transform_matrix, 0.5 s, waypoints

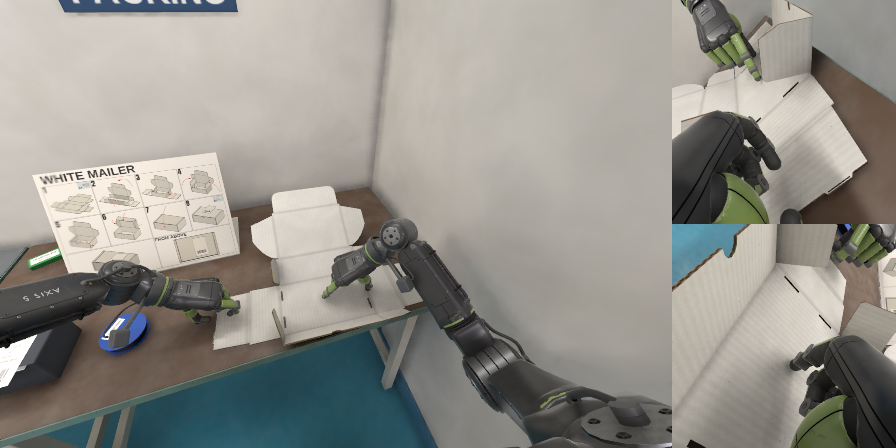R 478 -181 864, 18 -4 -98, 10 99 -2, 69, tips 17 -8 123, 15 107 123, 6 44 74, -10 40 66, -22 39 60. L 499 127 864, 7 -19 -98, 11 98 -18, 22, tips 17 -21 106, 17 -72 108, 7 -44 74, -10 -40 66, -21 -40 59. Base. Head -18 40. Camera 100 -26 1426, 73 -24 -64, -31 -95 0
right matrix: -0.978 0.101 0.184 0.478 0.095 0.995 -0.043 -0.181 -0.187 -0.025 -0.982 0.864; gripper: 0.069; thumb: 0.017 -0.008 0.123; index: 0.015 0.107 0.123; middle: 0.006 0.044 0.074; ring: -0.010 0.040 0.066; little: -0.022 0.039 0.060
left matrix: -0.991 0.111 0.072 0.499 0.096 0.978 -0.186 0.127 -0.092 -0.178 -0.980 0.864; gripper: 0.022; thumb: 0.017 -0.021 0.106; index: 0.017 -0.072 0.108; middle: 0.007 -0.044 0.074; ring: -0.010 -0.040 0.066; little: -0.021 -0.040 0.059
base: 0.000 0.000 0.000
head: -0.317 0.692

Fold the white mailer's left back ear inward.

right matrix: -0.981 0.101 0.168 0.476 0.086 0.992 -0.093 -0.184 -0.176 -0.077 -0.981 0.848; gripper: 0.053; thumb: 0.017 -0.007 0.123; index: 0.019 0.091 0.128; ring: -0.010 0.040 0.067; little: -0.021 0.038 0.060
left matrix: -0.991 0.111 0.071 0.499 0.096 0.978 -0.186 0.125 -0.090 -0.177 -0.980 0.864
